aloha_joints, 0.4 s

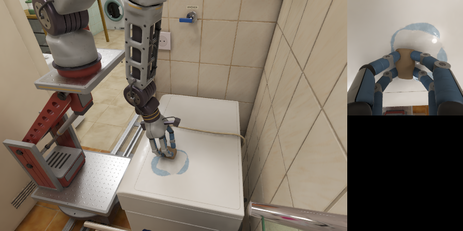R joints 26 57 135 -15 -29 79, 550 -151 831, 30 -1 -96, -3 -100 0, 19, tips 18 -17 147, 18 18 148, -18 18 149, -18 -18 149. Torso joints 569. Camera 691 -636 1397, -18 76 -63, 98 21 -2
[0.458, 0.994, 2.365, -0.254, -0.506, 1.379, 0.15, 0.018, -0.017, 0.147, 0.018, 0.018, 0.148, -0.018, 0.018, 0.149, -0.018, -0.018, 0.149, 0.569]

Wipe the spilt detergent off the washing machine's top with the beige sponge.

[0.601, 0.997, 2.369, -0.335, -0.500, 1.313, 0.03, 0.018, -0.014, 0.146, 0.018, 0.014, 0.147, -0.018, 0.011, 0.147, -0.018, -0.012, 0.147, 0.569]
